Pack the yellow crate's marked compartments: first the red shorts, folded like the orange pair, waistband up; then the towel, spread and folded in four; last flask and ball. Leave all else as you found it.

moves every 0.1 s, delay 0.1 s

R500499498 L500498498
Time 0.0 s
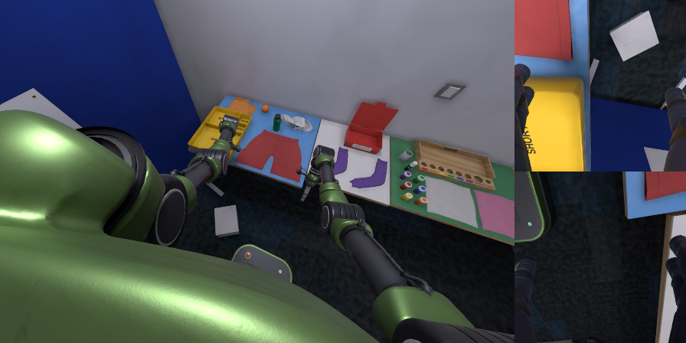C560 R571715351500600500542500591126t500425646i512574647m488574647e566630286 L462715401500600500458500409126t500575645i512426647m488426647e462628336

R500496498e501494503 L501496498e501494503
R500489498e501487503 L501489498e501487503
R501481498e501479503 L501480498e501479503
R501475498e501473503 L500474498e501472503
R501476498e501473504 L500475497e501473503
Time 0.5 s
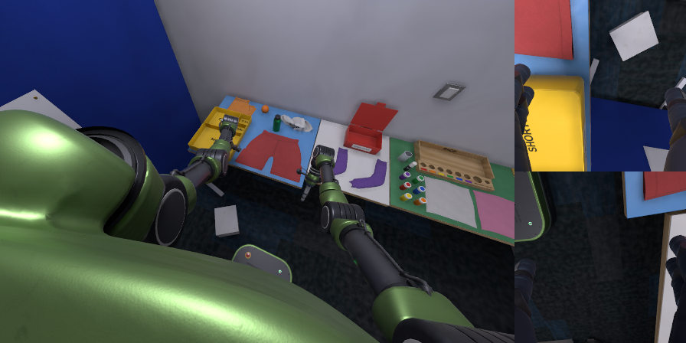C560 R571714351500600500543500591126t500425646i512574647m488574647e566630286 L462714401500600500458500409126t500575645i512426647m488426647e462627336

R500483498e501479504 L500482497e501479504
hold
hold
hold
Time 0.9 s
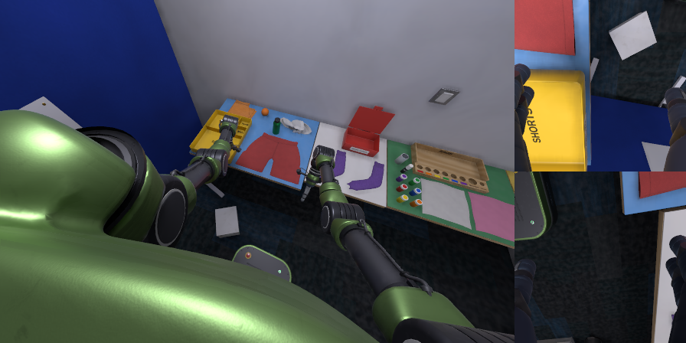C559 R567713352500600500540500591126t500425646i512574647m488574647e563629287 L456713399500600500460500409126t500575645i512426647m488426647e458626335

hold
hold
hold
R501500499501503498500t500506500i500494500m500494500 L502502496502498500500t500493500i500507500m500507500
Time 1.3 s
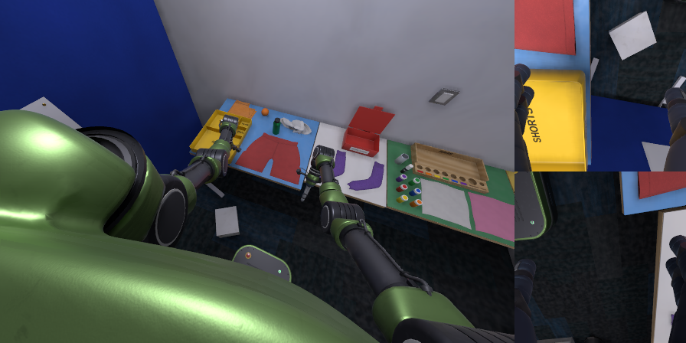C559 R567714352500600500540500591126t500425646i512574647m488574647e563629286 L456714399500600500460500409126t500575645i512426647m488426647e458627334

R501501501502505496500t500512500i500488500m500488500 L504506494503496500500t500488500i500512500m500512500
R501503502503508494500t500511500i500489500m500489500 L506511492503494500500t500489500i500511500m500511500
R501503503504509493500t500511499i500490499m500490499 L506512491504493500500t500489500i500511500m500511500
R501503503505511493500t500511499i500490499m500490499 L507514489504493500500t500489500i500511500m500511500
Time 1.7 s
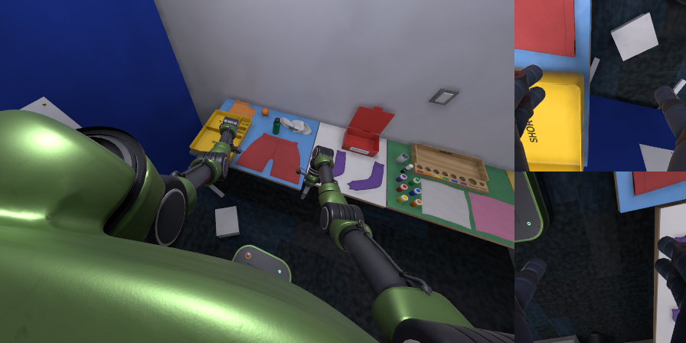C559 R567714353504600502545497589107t500437646i512562647m488562647e563630286 L457716398500600502463502407108t500563646i512438647m488438647e458628333

R501503503505512492500t500511500i500489500m500489500 L508515487505492500500t500489500i500511500m500511500
R501503502505514492500t500512500i500488500m500488500 L508515486505491500500t500489500i500511500m500511500
R500503502506515492500t500513500i500487500m500487500 L509516484505489500500t500489500i500511500m500511500
R500503503506516492500t500512500i500488500m500488500 L509516483506489499500t500489500i500511500m500511500
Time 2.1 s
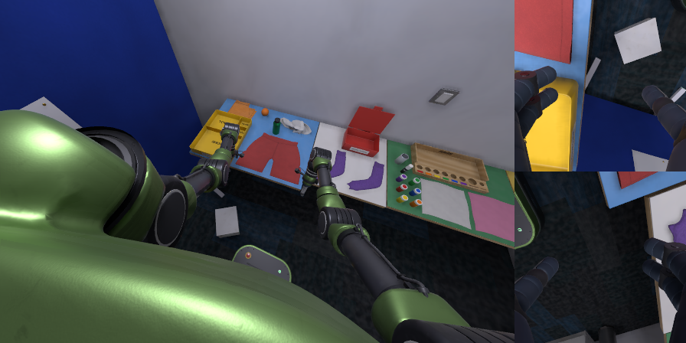C559 R568716354513599505556488582079t500451646i512548647m488548647e562632283 L460721395499600507472507404081t500550646i512452647m488452647e459633328

R499503502506517492500t500507500i500493500m500493500 L509517482506488499500t500489500i500511500m500511500
R499502502506519492500t500507500i500495500m500495500 L509517479505487499500t500498500i500502500m500502500
R498501501507520492500t500503500 L509516478505487499500t500490498i500508499m500508499
R497501499507521492500t500505500i500495500m500495500 L510515476505486499500t500498500i500502500m500502500
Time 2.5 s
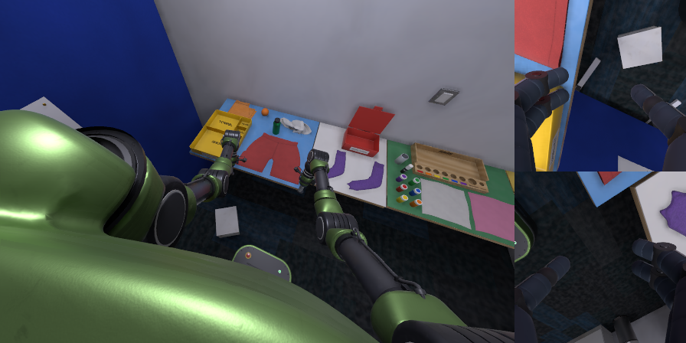C559 R567717356523597508569477569059t500462646i512538647m488538647e560635280 L462727390499599513485512402062t500540646i512461647m488461647e459638320

R496500499507521493500t500514497i500488498m500488498 L510515475505486499500t500489498i500509499m500509499
R495500498507522494500t500503500i500498500m500498500 L510514473504485499500t500499500i500501500m500501500
R494499497508523495500t500497500 L509513471504485498500t500501500
R492499496508524496500t500494501 L509512470504484498500
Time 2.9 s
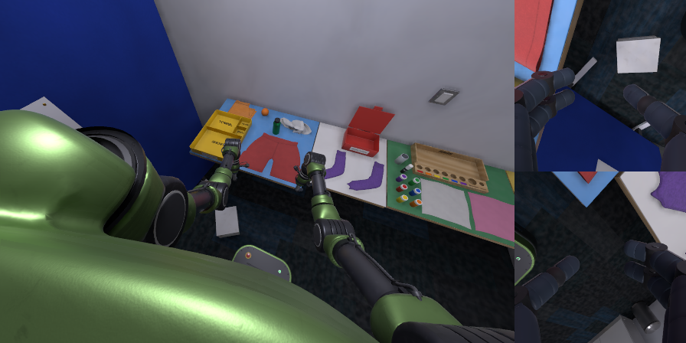C559 R566717356533594509581467549045t500469645i512532646m488532646e558638276 L465732383497598517500517401048t500532645i512467646m488467646e459643310

R491498495508524497500 L509511469504484498500
R490498494507524498500 L509510467503484498500
R489498494507525499500 L509509466502483498500
R487498493507525500500 L509507464501483497500
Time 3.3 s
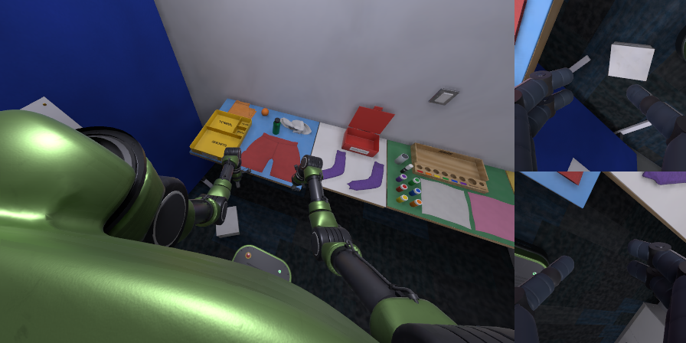C559 R564717355538592507589461524052t500465645i512535647m488535647e557641270 L468735373496598520518521404052t500535645i512466646m488466646e458648299

R486497492507525501500 L508505463501483497500
R485497491507525503500 L508504463501483497500
R484496491507525504500 L508502462500483497500
R483496491507524505500 L508501462500484497500
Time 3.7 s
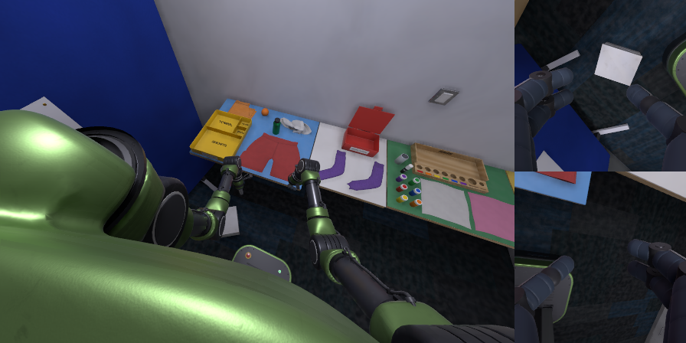C559 R559716353538592503592462496052t500465645i512535647m488535647e555644265 L471737362495598521536521409052t500535645i512466646m488466646e457651287

R481495491506524505500 L508499461499484497500
R480495491506523506500 L507498461499484497500
R480495491506523507500 L507497461498484497500
R480495491505522508500 L506496462498484496500
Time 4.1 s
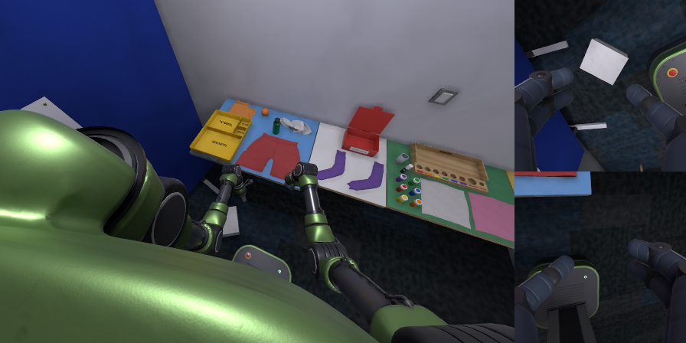C559 R553715350533594500590468469052t500465645i512535647m488535647e554646260 L473737351494598519552519417052t500535645i512466646m488466646e455653275

R479494492505522509500 L507494462498485496500
R479493492505520509500 L506493463497486496500
R479493493505520509500 L506492464497486497500
R479493493504518510500 L506491466496487497500
